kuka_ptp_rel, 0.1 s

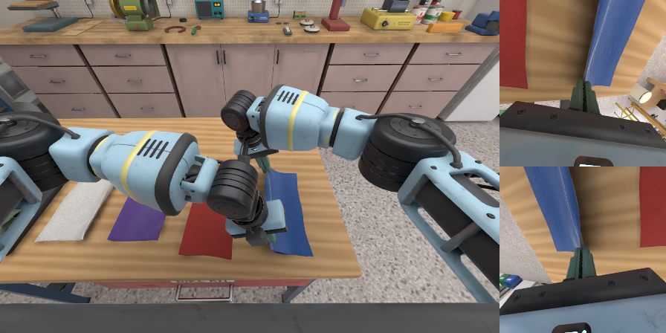R joints 106 2 -94 63 78 -101 -118, 552 -51 914, -1 -34 -94, 1 94 -34, 3. L joints 108 18 -100 119 77 -62 103, 341 -46 911, 0 -34 -94, -1 -94 34, 3. Torso joints 446. Base. Head 0 49. Camera 169 0 1356, 66 0 -75, 0 -100 0

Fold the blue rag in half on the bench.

R: PTP_REL {A1 -0.07, A2 -2.28, A3 -0.63, A4 -2.72, A5 -0.37, A6 -0.45, A7 -0.37}
R: GRIP(5.4)
L: PTP_REL {A1 0.39, A2 1.99, A3 -1.30, A4 1.30, A5 -0.90, A6 2.30, A7 -0.39}
L: GRIP(6.0)
SET_torso({t1 -1.9})
